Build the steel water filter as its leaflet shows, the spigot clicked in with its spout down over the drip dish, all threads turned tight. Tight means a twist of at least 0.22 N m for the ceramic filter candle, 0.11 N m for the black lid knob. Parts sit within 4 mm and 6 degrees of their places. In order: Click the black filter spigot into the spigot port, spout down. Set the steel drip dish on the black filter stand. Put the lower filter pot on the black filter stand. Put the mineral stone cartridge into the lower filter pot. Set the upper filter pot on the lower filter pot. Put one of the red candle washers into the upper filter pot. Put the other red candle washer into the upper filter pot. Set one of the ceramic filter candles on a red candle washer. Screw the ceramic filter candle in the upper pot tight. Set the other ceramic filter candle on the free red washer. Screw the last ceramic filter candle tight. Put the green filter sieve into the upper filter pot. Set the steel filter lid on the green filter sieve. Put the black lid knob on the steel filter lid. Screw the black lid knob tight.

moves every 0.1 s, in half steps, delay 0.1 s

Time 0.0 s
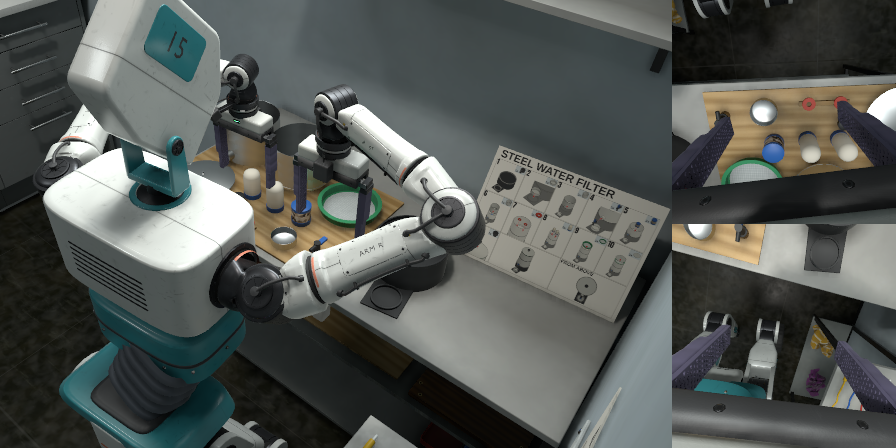C541 R506700478500600500585500447128e550644418 L457718538500600500415500553128e385667552

hold
B505500506
B516500521
B528501537
R501502506 B535502545
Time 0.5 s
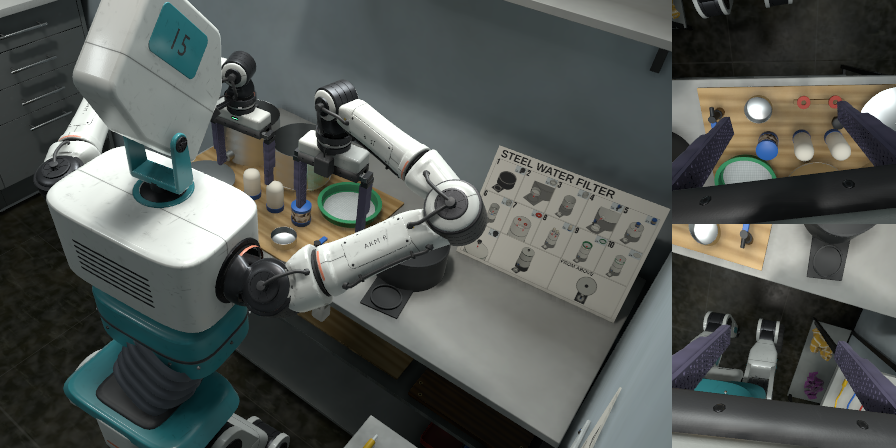C541 R507700484500600501587500451128e552644424 L455718543500600501413500549128e384667553

L497502503 B533501541
L498500500 B521500527
hold
L501496494
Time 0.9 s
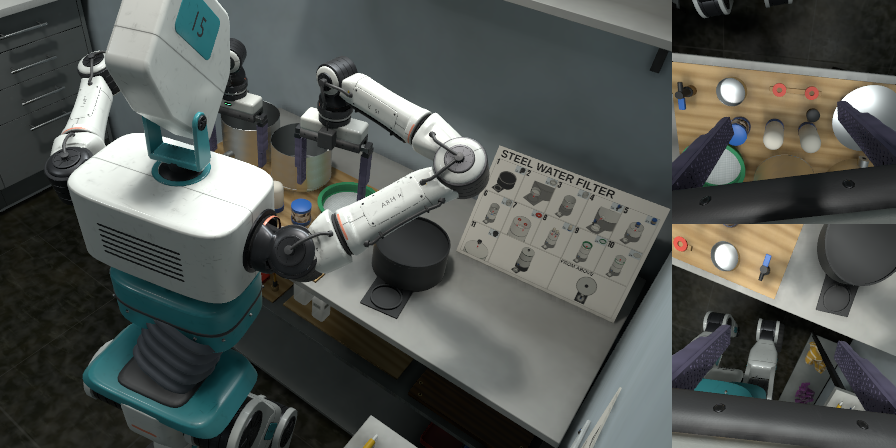C541 R507700504500600500592500460128e559644451 L449718557500600500408500540128e376667559

hold
hold
hold
hold
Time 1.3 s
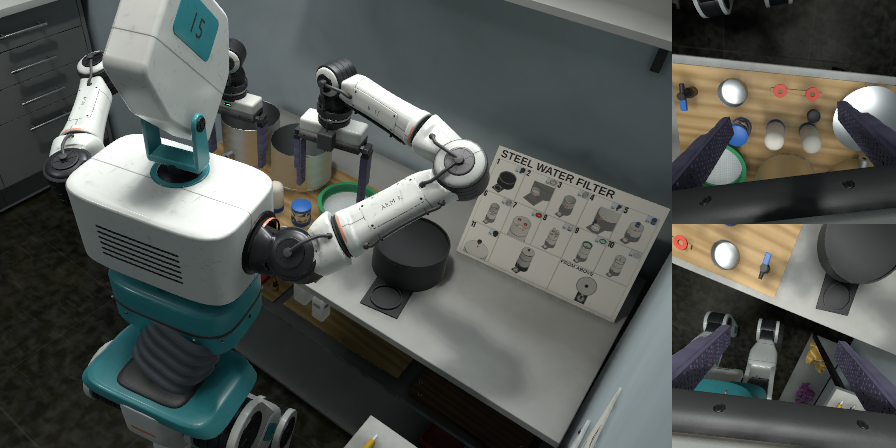C541 R506700503500600500591500460128e559644450 L450718556500600500408500540128e376667559

R498518508495502503460
R496540518489506506460
R492560527482508508460
R491572535477510512500
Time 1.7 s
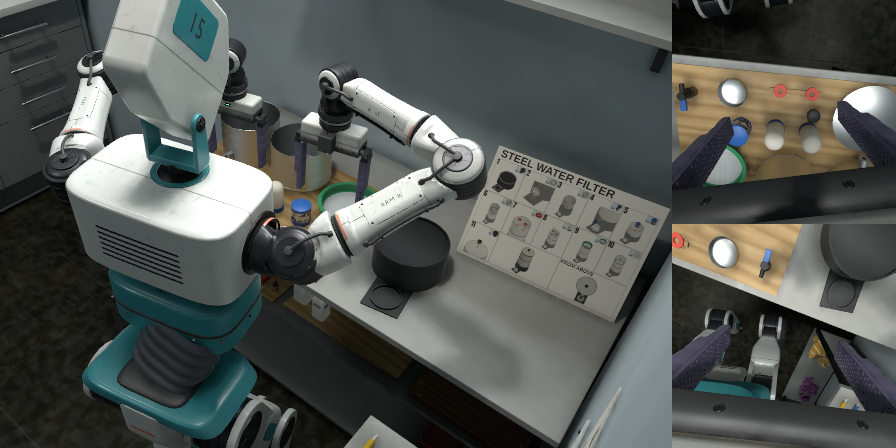C541 R506706506497600494590500457127e559646453 L450718556500600500408500540128e376667559

R490578539475510513460e491532563
R490582539475510513460e487536563
R490582539477512513460e485542562
R487582540478512516479
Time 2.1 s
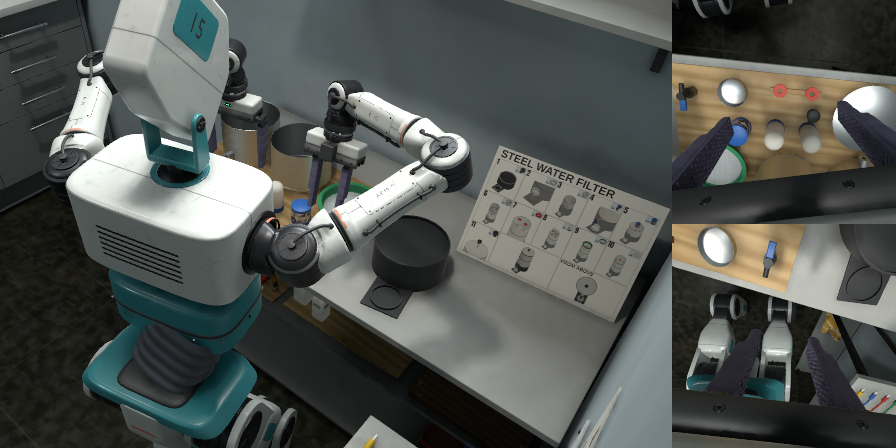C541 R504723514486596474587499450046e556653468 L449718556500600500408500540128e376667559

R487582540478512516500
R489580541476512515500
R490574539478510516500
R489568532483508515500
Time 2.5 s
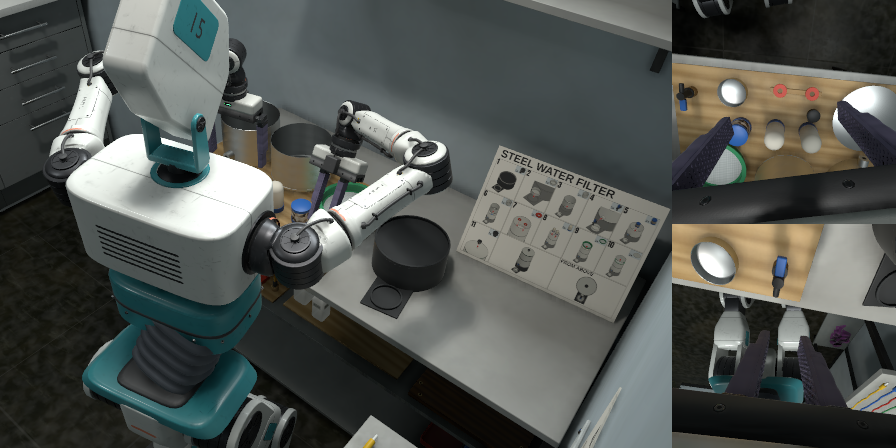C541 R501741523472586459582499442036e552666482 L450718556500600500408500540128e376667559

R493552523490506510500
R495534513495504505500
R499516506
R500506502
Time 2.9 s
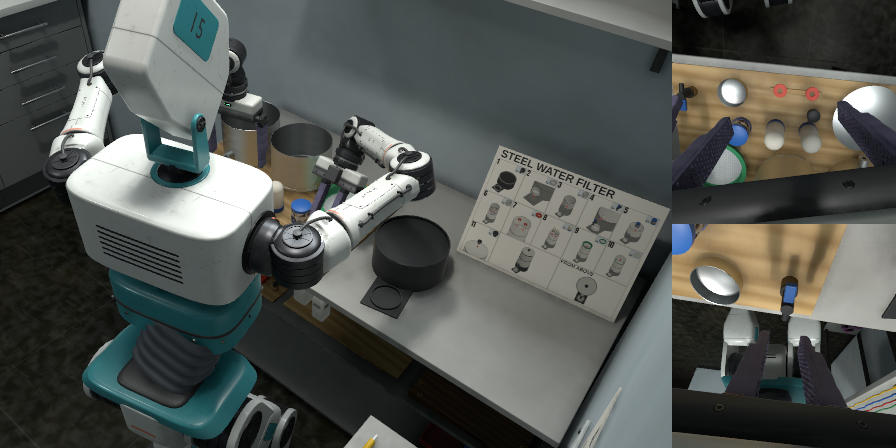C541 R500751527464580453579500439036e546677490 L450718556500600500408500540128e376667559

hold
hold
R502516502e498502502
R502534502500502500500e494512507
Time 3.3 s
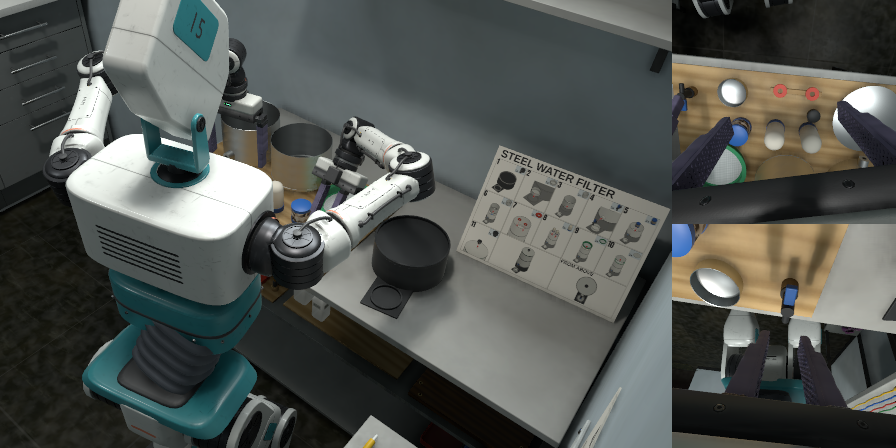C541 R500753527464581454579500439036e546678490 L450718556500600500408500540128e376667559

R500548502e495522505
R500554502e492526507
R500550500
R502540500
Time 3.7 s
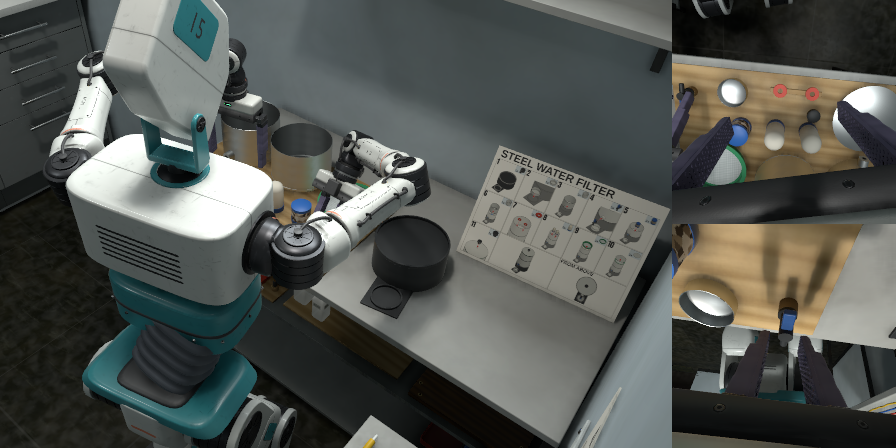C541 R500763528464581453579500438036e545682491 L450718556500600500408500540128e376667559

R502530500
R500520500
R498510500
hold
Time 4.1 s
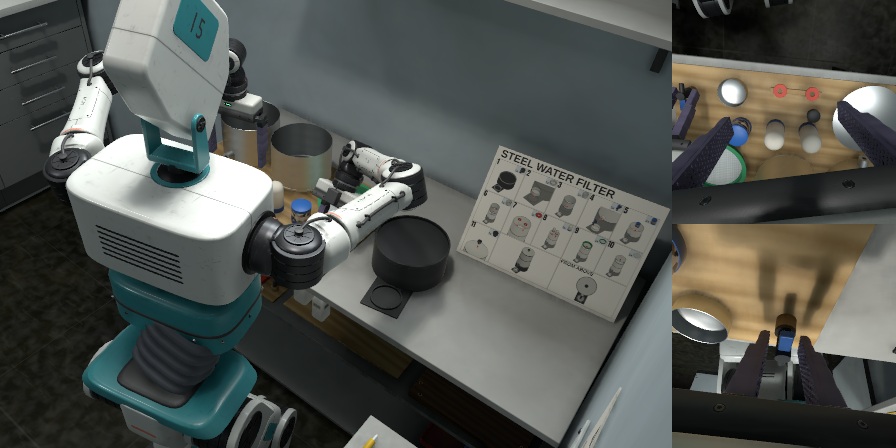C541 R500769528464581453579500439036e544686492 L450718556500600500408500540128e376667559

hold
R500500500500500500465
hold
hold
hold
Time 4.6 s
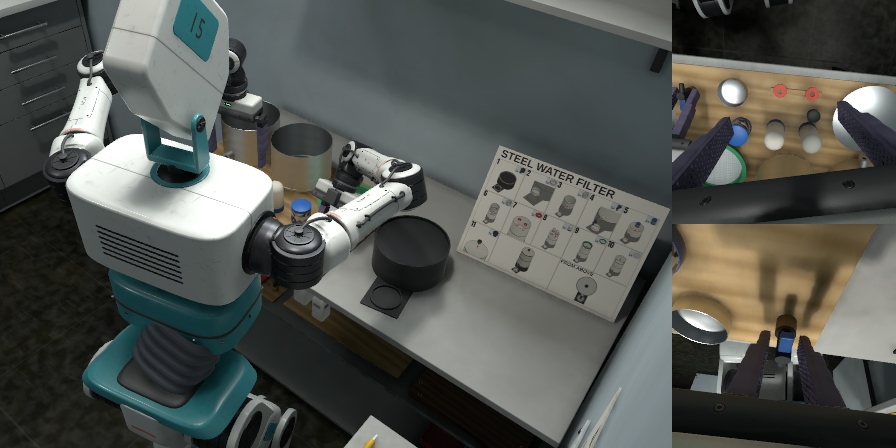C541 R500769528464581454579500439025e544686492 L450718556500600500408500540128e376667559

hold
R500502500
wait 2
R500478500 L500500500500500500460
R500452498502500498500 L502504498500500500460
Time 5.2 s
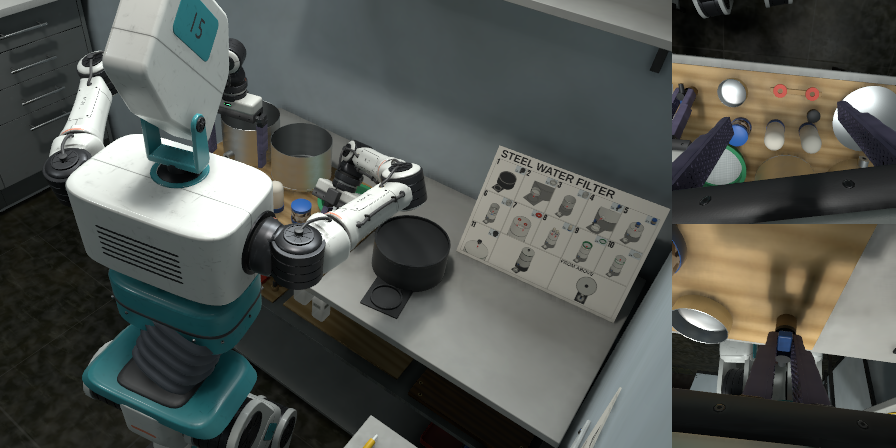C541 R500769528464581454579500439017e544686492 L449718556500600500408500540128e376667559

R504434493505500497500 L511518494500500500460
R512430482507500495500 L525538489
R527434467515500489500 L541558482500498500477
R539438449522500482500e556428418 L552574476
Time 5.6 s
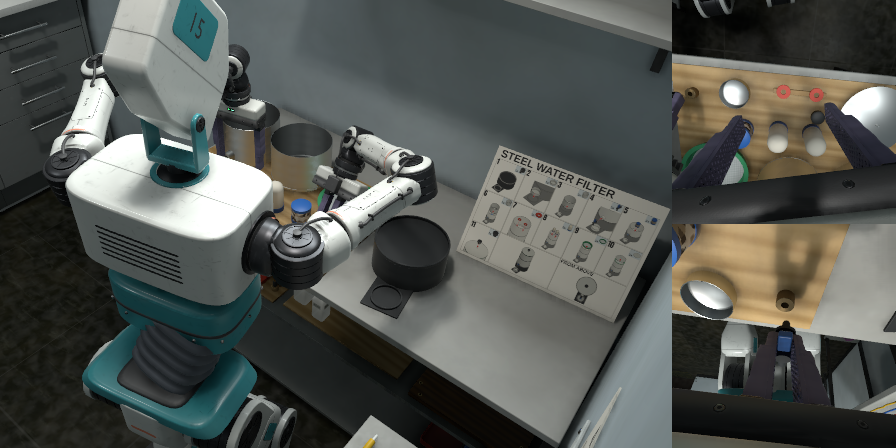C541 R501756526466584457579500438017e549678487 L452722555500600500409500540088e379669560

R543440440525500479500e553430405 L556580475
R544440438525500479500e546444399 L556582475
R544438438525500479500e539456394 L556584475500498498500
R546438438525500479500e531468390 L556582475
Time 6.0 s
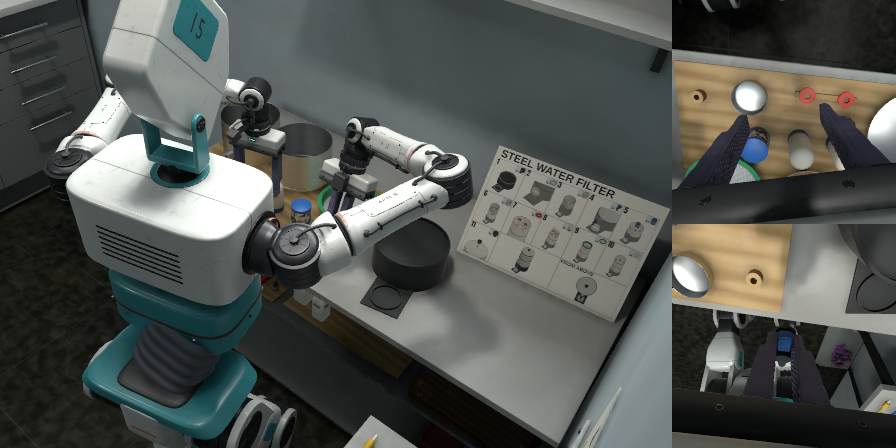C541 R510742514480595475579501438017e561663467 L464740549499600500408500539086e390676560

R545440442525500479500e522480394 L554578477502498498500
R540444447523500480500 L550572478
R531458458515500485500 L534556485
R522472472510500490500 L518540494
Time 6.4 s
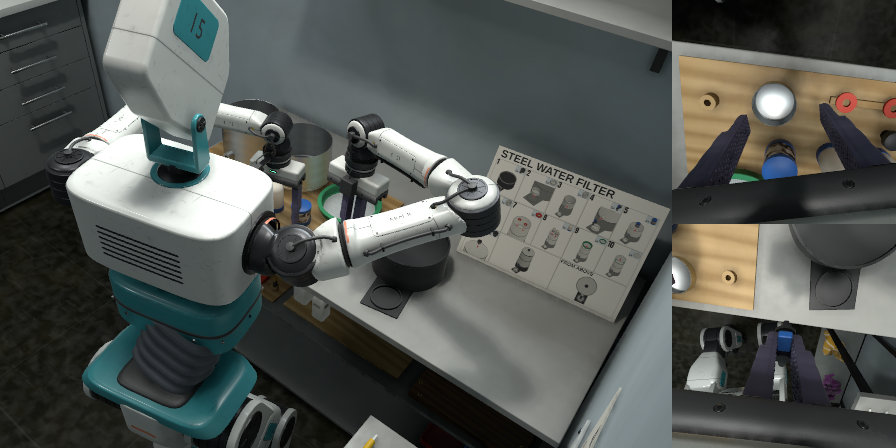C541 R519729501495600496579501438017e566659443 L476757544499600500408499538086e403685558

R511486488 L506522499
R503496497500500498500
hold
hold
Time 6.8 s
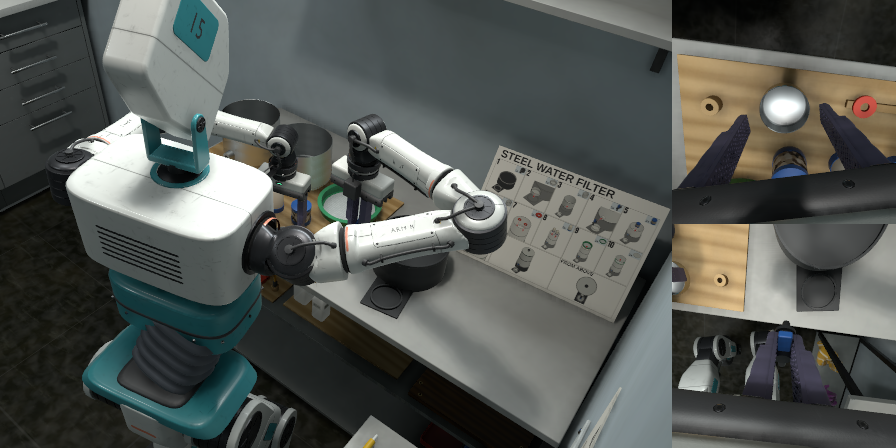C541 R522725497500600501579501438017e567660436 L479763543500600501408500538086e405688557

L500516500498498500500
L500534500
L500538500
L502534500
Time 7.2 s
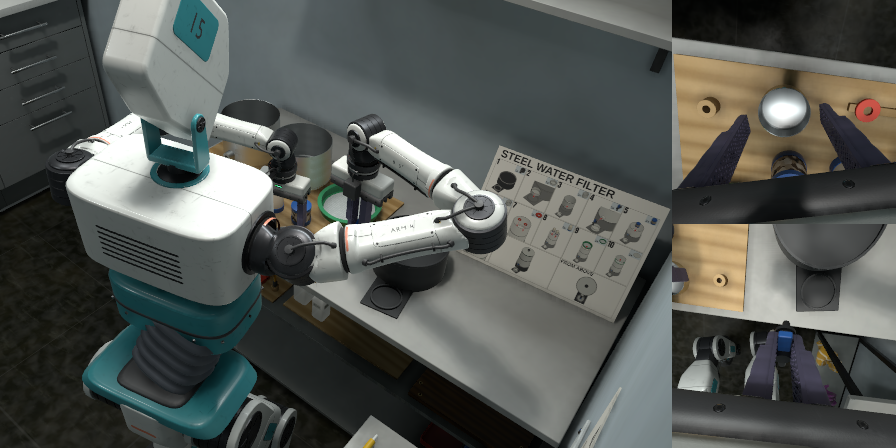C541 R522725497500600501579501438017e567659436 L478766543500600500407500537086e405690557

L500530500
L500522500
L500512500
hold
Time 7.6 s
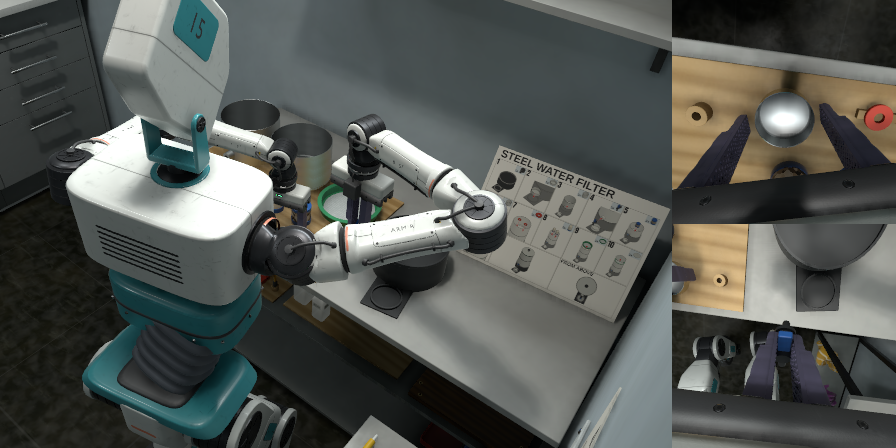C541 R522725497500600501579501438017e567659436 L479773543500600500407500537086e405693556

hold
L500500500500500500460
L500500500500500500460
L500500500500500500460
L500500500500500500460
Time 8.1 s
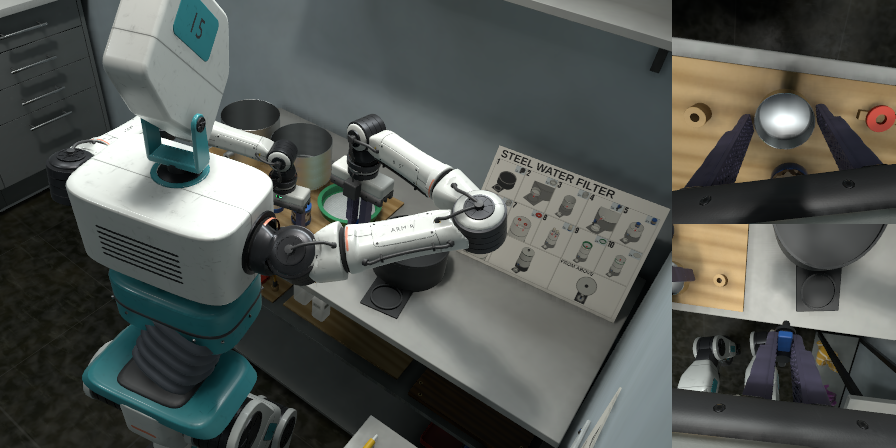C541 R522725497500600501579501438017e567659436 L479773543500600500407500537068e405694556

L500500500500500500490
L500500500500500500490
L500500500500500500490
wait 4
R502506500
R502512500498500500500
R500510500
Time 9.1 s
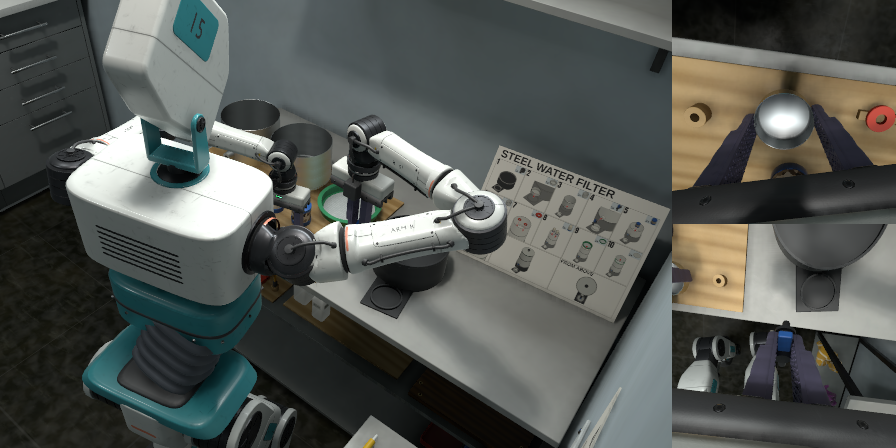C541 R523726497500600501579500438017e567660436 L479773543500600500407500537068e405694556

hold
hold
L500498500
R500490500e500486500 L500490500e502488500
R500474500e500470500 L500474500e502470500
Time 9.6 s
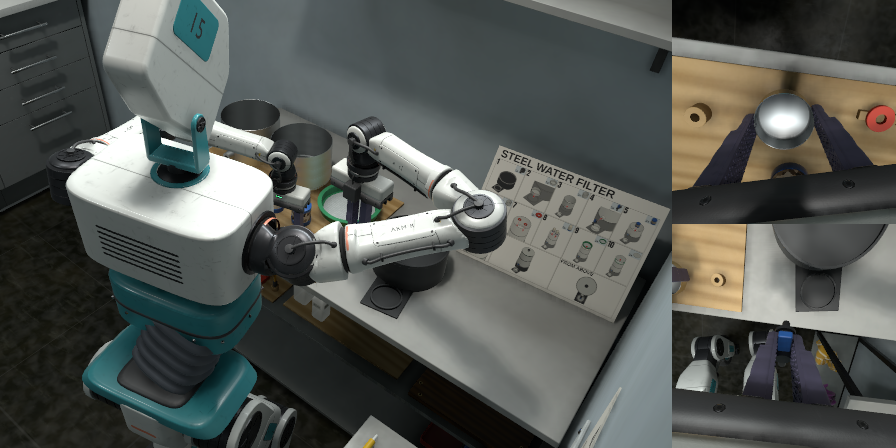C541 R522727497500600500579500438017e567660437 L479773543500600500407500537068e405694556

R500458500e500458500 L500458500e502458500
R500452500e500454500 L500452500e500454500
R500452500e500454500 L500452500e500454500
R500458500e500456502 L500458500e500458500
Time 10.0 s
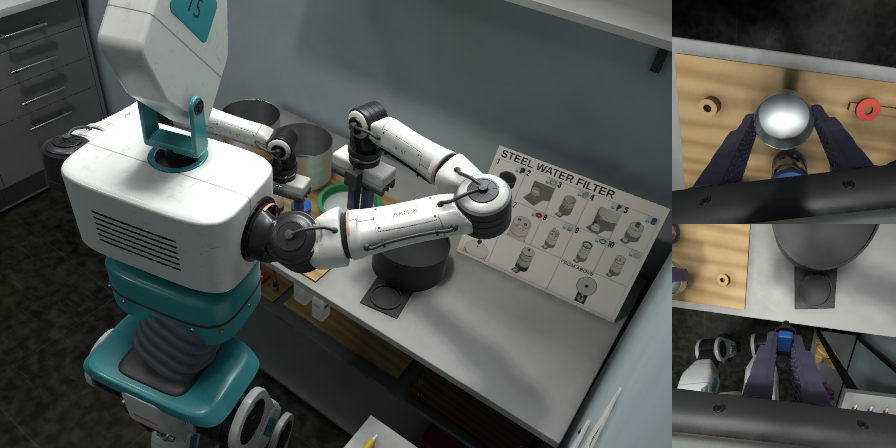C541 R523717497500600500579500438017e567651436 L479764543500600500407500537068e405685556

R500472500e500468502 L500472500e500470500
hold
hold
hold
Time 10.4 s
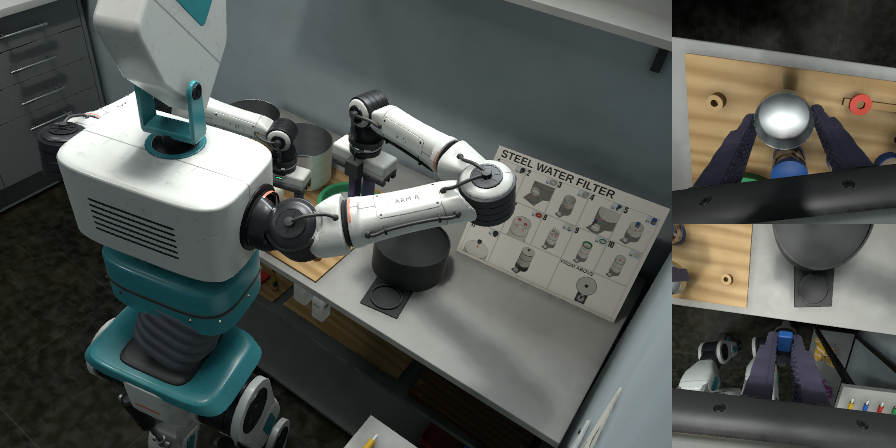C541 R522712497500600500579500438017e567645437 L479759543500600500407500537068e406679556

hold
hold
B500500499
B499500494
B498500486
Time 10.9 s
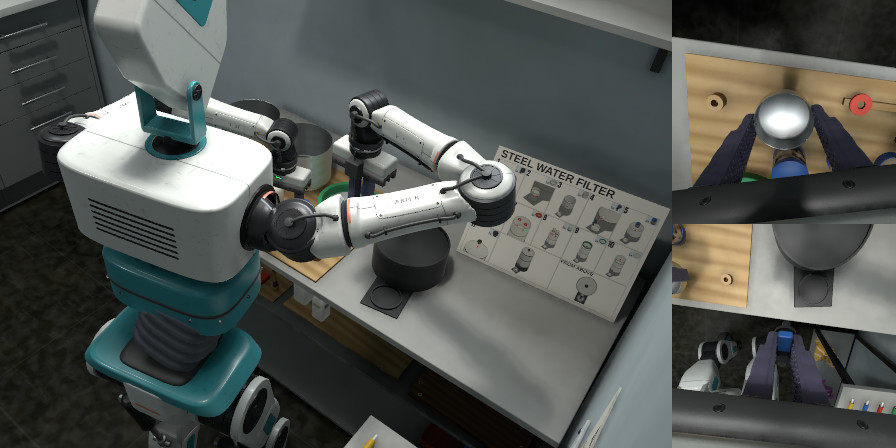C541 R523712497500600500578500438017e567645436 L479759543500600500407500537068e406679556

B497500476
B497500466
B496500457
R500500498 B495500449
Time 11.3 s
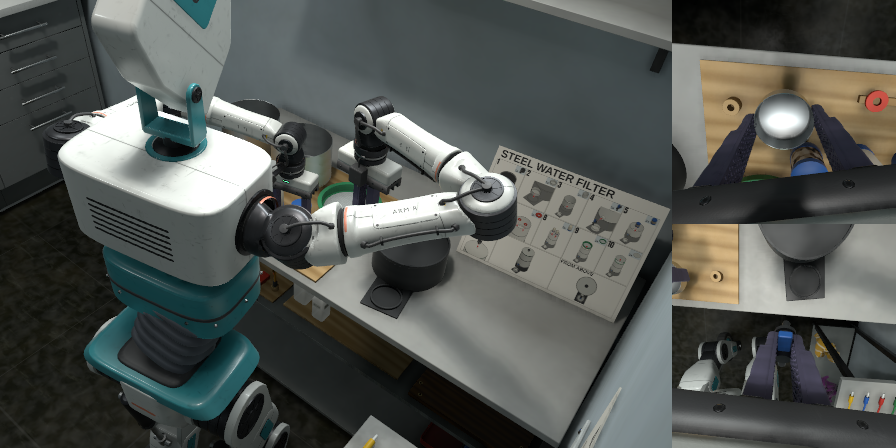C541 R526712488500600500573500431017e564645421 L486759537500600500411500545068e417679557

B494500442
L500498498 B494501436
B494501431
B493501427
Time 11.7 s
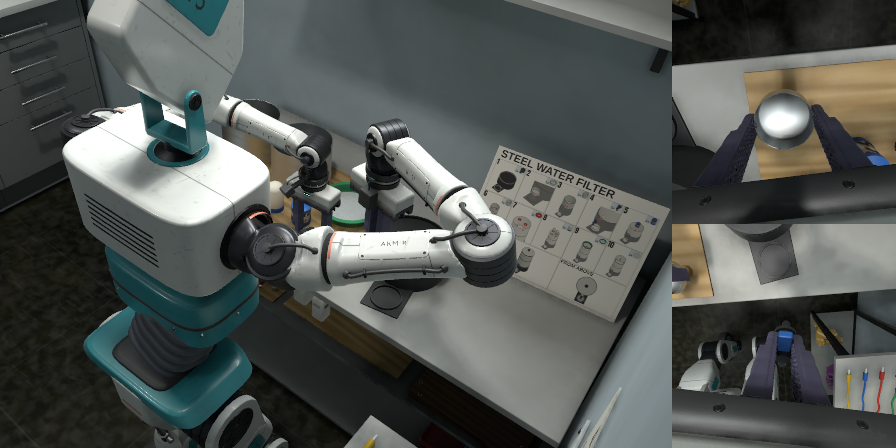C541 R530712470500600500561500421017e558645400 L499759525500600500419500559067e431679556

R500500498 L502500500 B492500424
B492500422
L500500498 B493501422
B493501422
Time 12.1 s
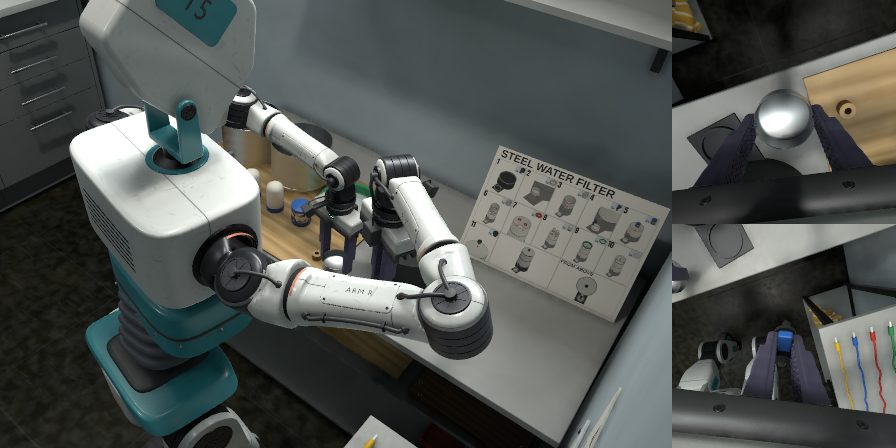C541 R531712443500600500541500409017e542645369 L514759505500600500435500576067e455679550

B493500424
B493500427
B493501432
B494501437
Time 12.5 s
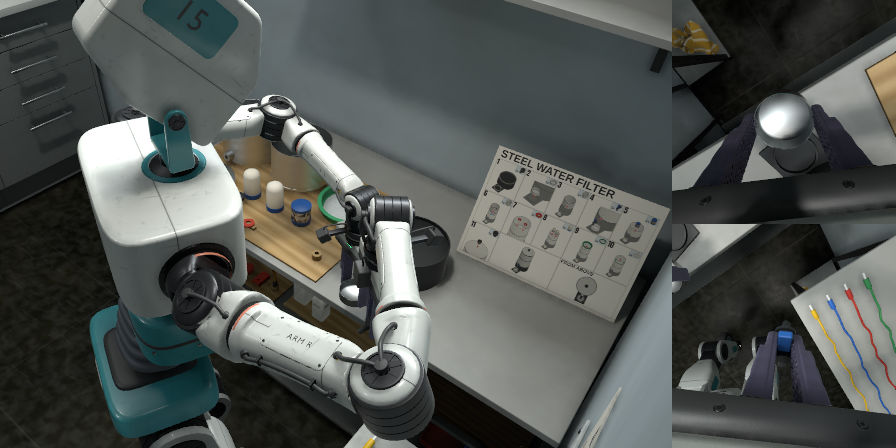C541 R526712417500600500518500402017e519645343 L524759481500600500455500589067e477679539

R500498502498500500500 B495500444
B495500451
R502500500 L500500502 B496500459
B497500468
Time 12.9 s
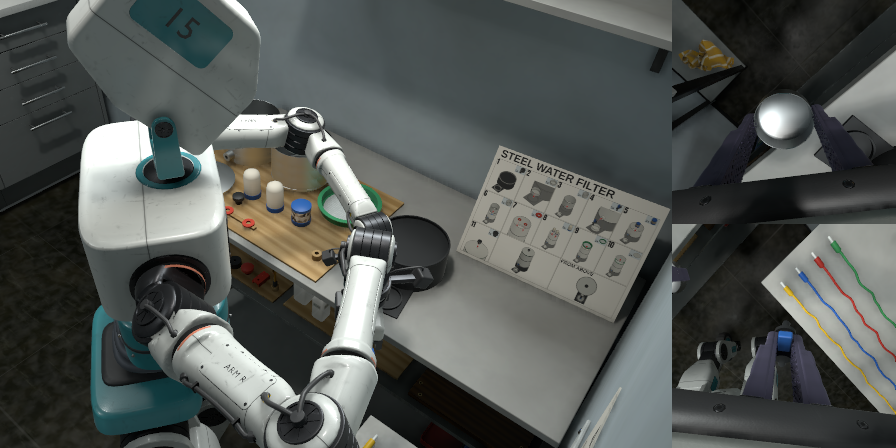C541 R518712399500600500500500400017e498645327 L527759462500600500471500596067e492679527

B498500477
R502500502 B499500486
L500500502
hold
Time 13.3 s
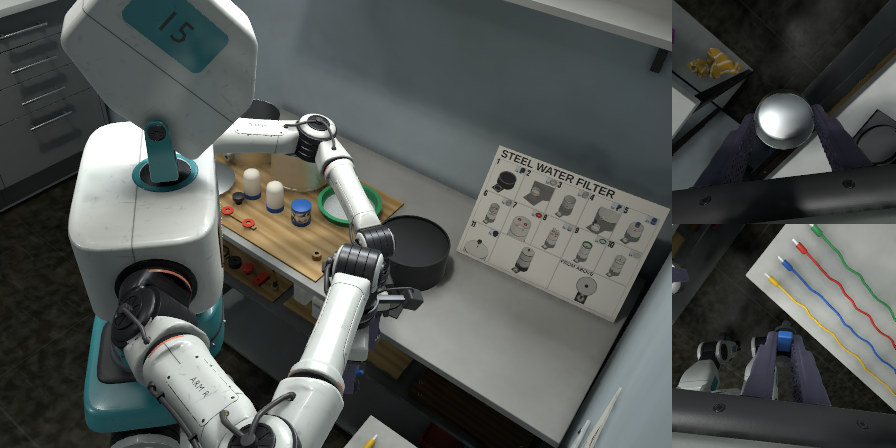C541 R514712392500600500493500400017e489645322 L527759454500600500479500598067e497679522

hold
hold
L506504518500492500500
L516508540500482500500
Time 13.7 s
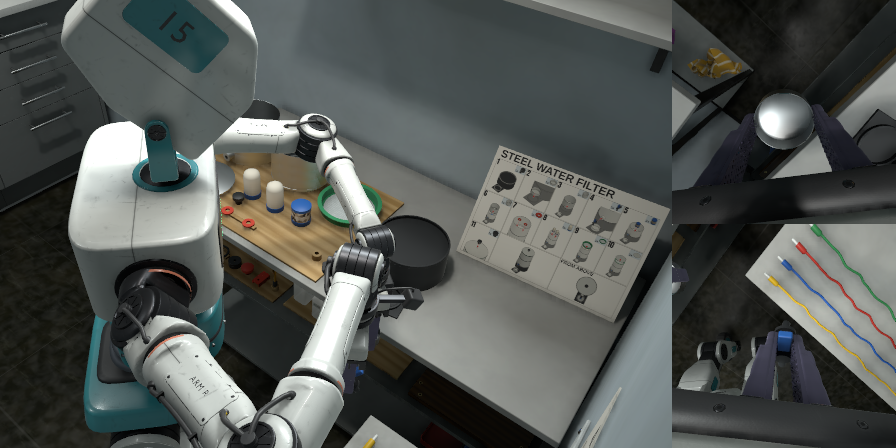C541 R514712392500600499493499400017e489645322 L528759455500600500478500598067e497679523

L524512562500474500500
L529512574500470500500
L532514580500466500500
L534516583500464500500
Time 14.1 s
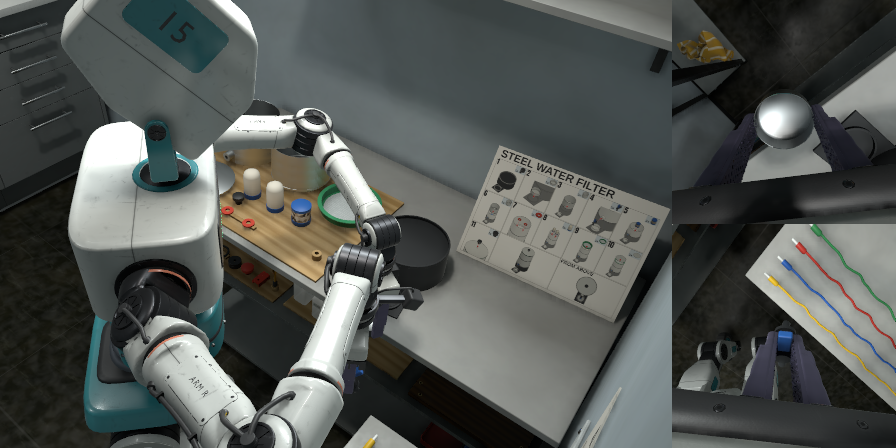C541 R514712392500600499493499400017e489645322 L532761467500600500462500592067e494680530

L533516585500464500500
L534514583500466500500
L530514578502468498500
L526516569502470498500
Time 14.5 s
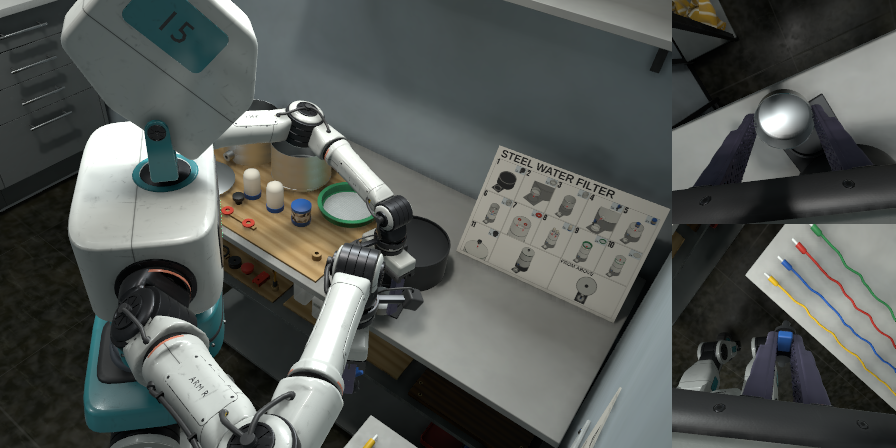C541 R514712392500600499493499400017e489645322 L540765485500600499438501578067e489681539

L518522549500480500500
L511524527500490500500
L506516511
hold
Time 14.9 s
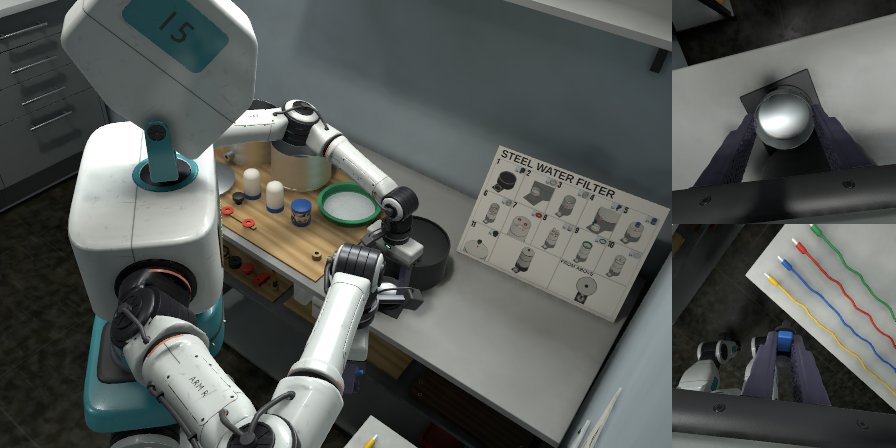C541 R514712392500600499493499400017e489645322 L544769496500600499426500567067e487683542

hold
hold
L500502500
L498506500
L498510498
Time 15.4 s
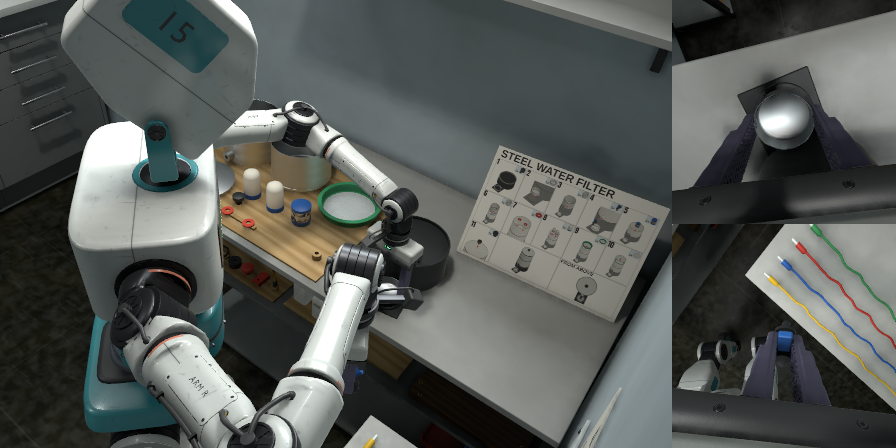C541 R514712392500600499493499400017e489645322 L544770497500600500426500567067e487683542

L500510498498498500500
L500510500
L500510500500500500500
L500508500
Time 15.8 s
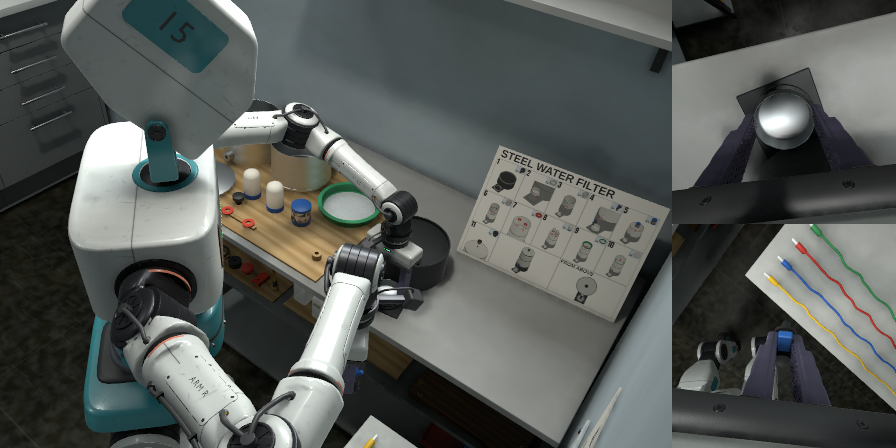C541 R514712392500600499493499400017e489645322 L544773497500600499425501567067e487684541

L500506500
L500508500
L500510500
L500500500
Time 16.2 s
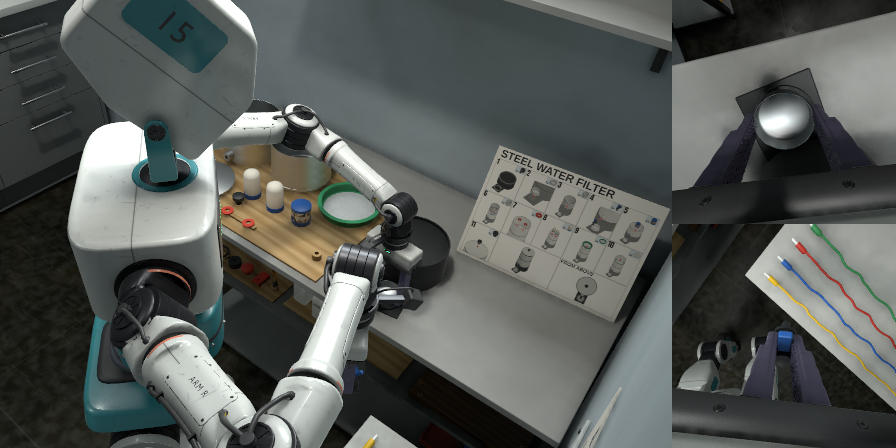C541 R514712392500600499493499400017e489645322 L544773497500600499426501567067e487685541

hold
hold
hold
hold
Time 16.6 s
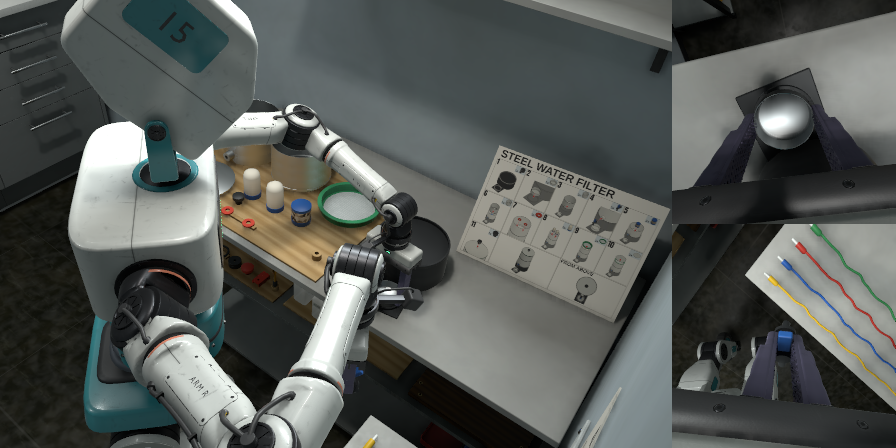C541 R514712392500600499493499400017e489645322 L544773497500600499426500567067e487685541

hold
L500488500
L500478502
L500482500
hold
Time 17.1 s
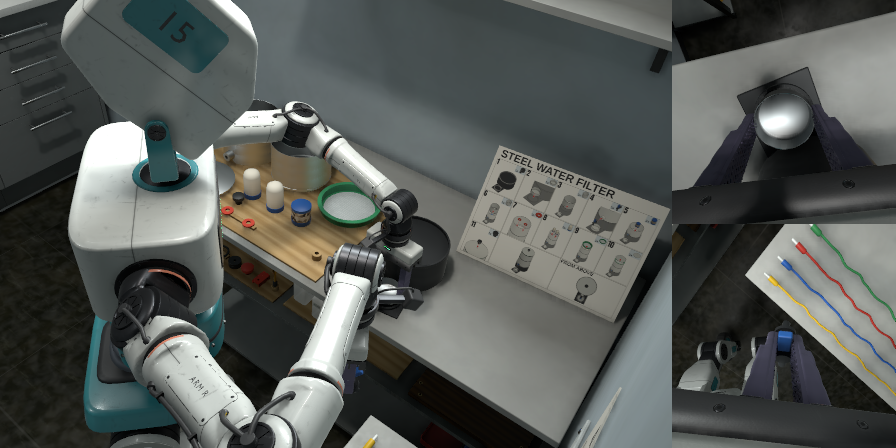C541 R514712392500600499493499400017e489645322 L544770497500600500426501567067e487683542

hold
hold
L500502502
L502506502
L502510502
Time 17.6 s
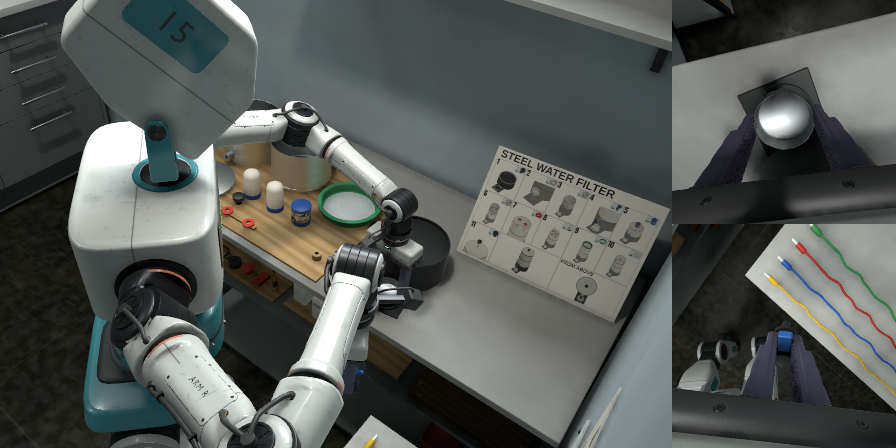C541 R514712392500600499493499400017e489645322 L544771497500600500426500567067e487683542

L500510500
L500510498
L500510498
L500508500
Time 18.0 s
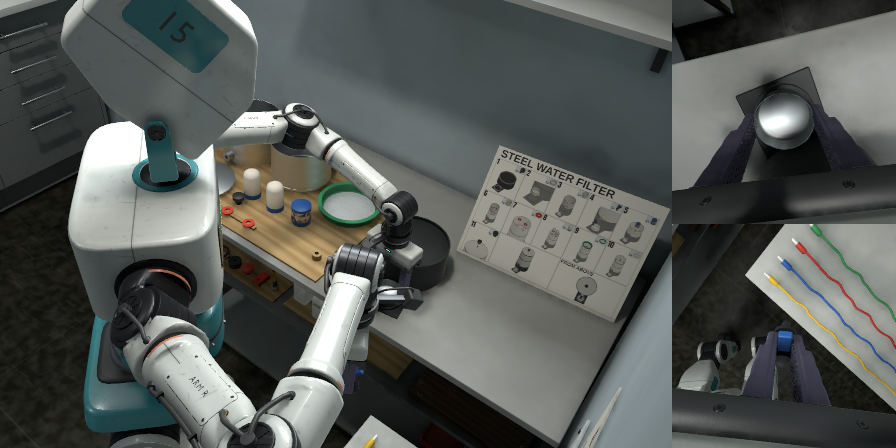C541 R514712392500600499493499400017e489645322 L544773497500600499426500567067e487685541

L500506502
L500506500
L500506500
L500506500
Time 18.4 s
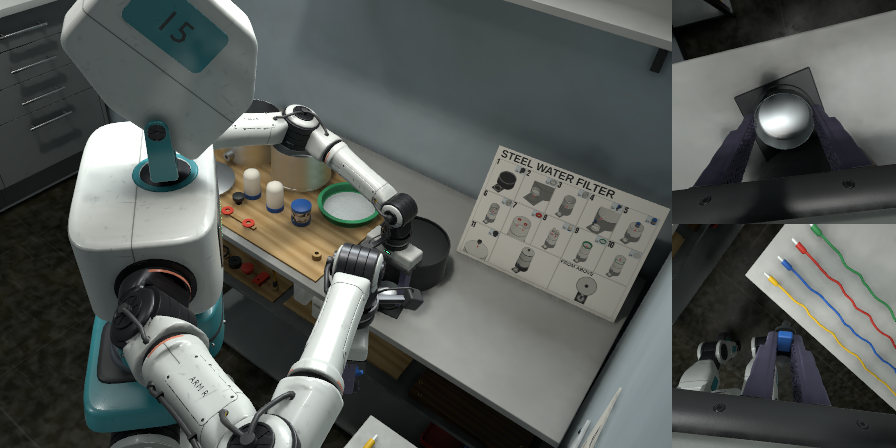C541 R514712392500600499493499400017e489645322 L544774497500600500426500567067e487685541

hold
L500500500
hold
hold
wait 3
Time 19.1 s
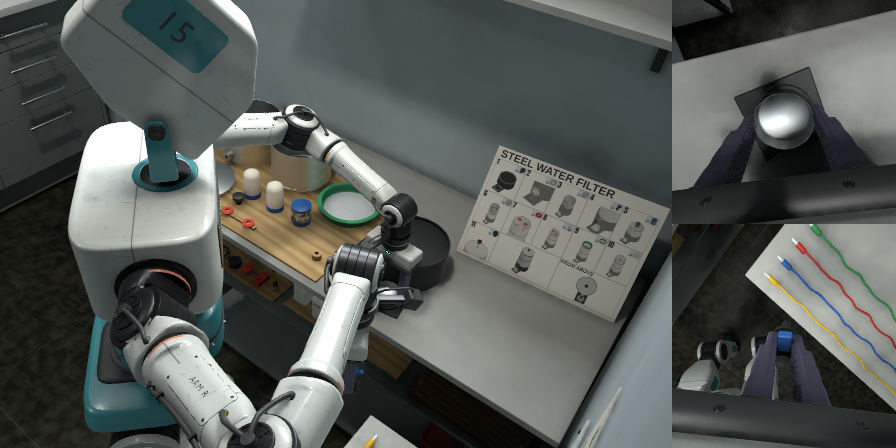C541 R514712392500600499493499400017e489645322 L544774497500600500426500567067e487685541

L500500500500500500515
hold
hold
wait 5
L500476500
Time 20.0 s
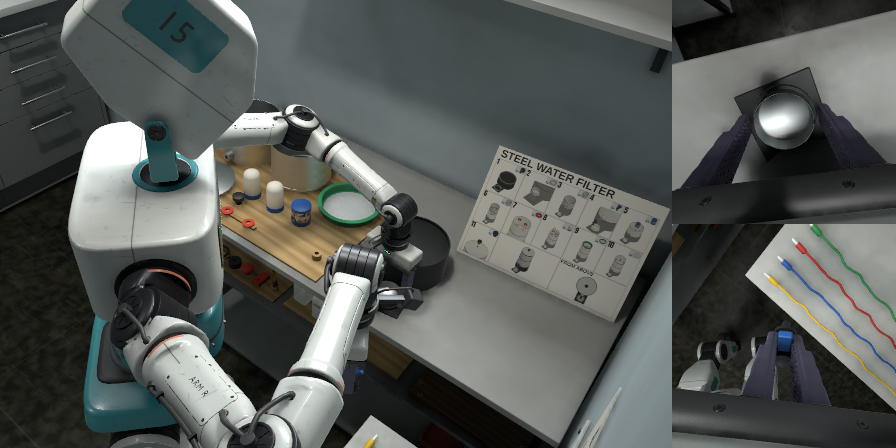C541 R514712392500600499493499400017e489645322 L544774497500600500426500567082e487685541

L495452503
L480446516500496500500
L464452533500490500500
L445464550500484500500
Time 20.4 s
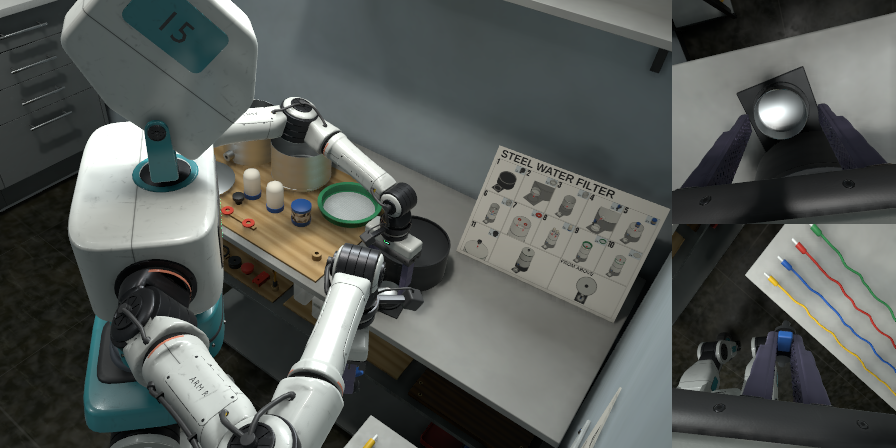C541 R514712392500600499493499400017e489645322 L542766498500600500425500566082e486681545

L429476565500480500500
L423482572500478502500
L423482574500478502500
L423480574500478502500
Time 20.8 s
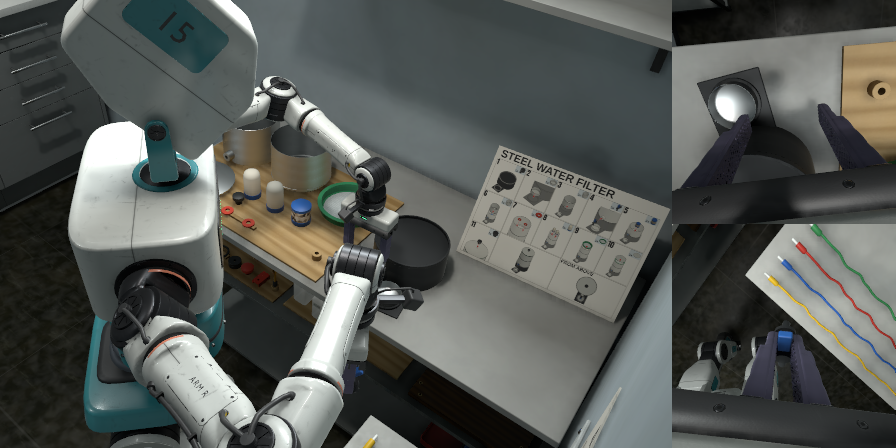C541 R514712392500600500493500400017e489645322 L528759512501600500416501554082e472677560

L423480576500478502500
L424480578500478502500
L426482578502478502500
L427482576502478502500
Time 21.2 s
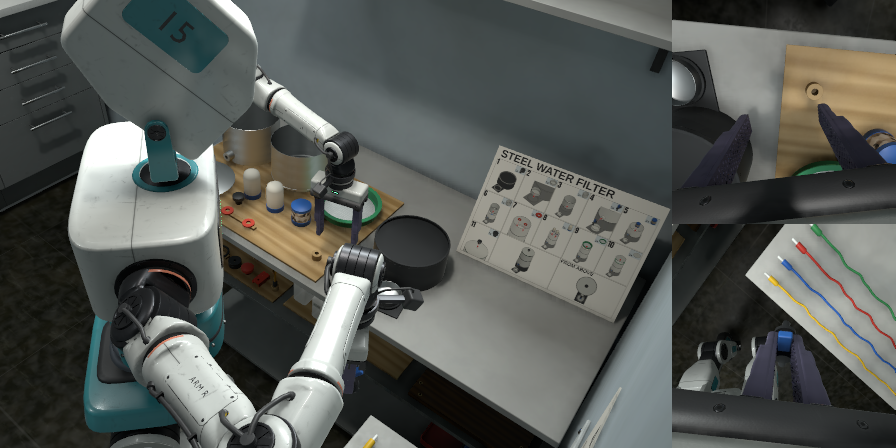C541 R514712392500600500493500400017e489645322 L511755529501600500408501539082e451673573

L426480578500478502500
L428480579500478502500
L428480579500478502500
L430480581500478502500
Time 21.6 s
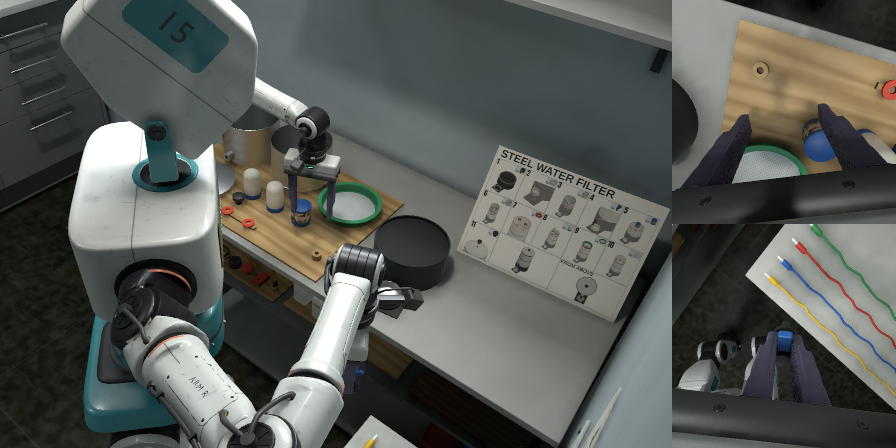C541 R514712392500600500493500400017e489645322 L493750548501600500402501521082e421668578

L432482582502478502500
L434482582502478500500
L433480584500476500500e416490482
L433480586500476502500e425498478
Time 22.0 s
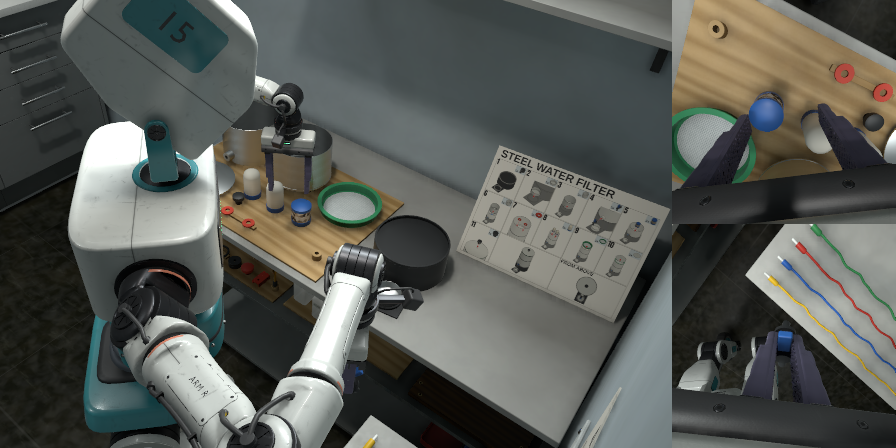C541 R514712392500600499493499400017e489645322 L477745567501600500400501504082e401665575

L433480584500478502500
L435480584502478502500
L437480585502478500500
L437482587502478500500e465502482
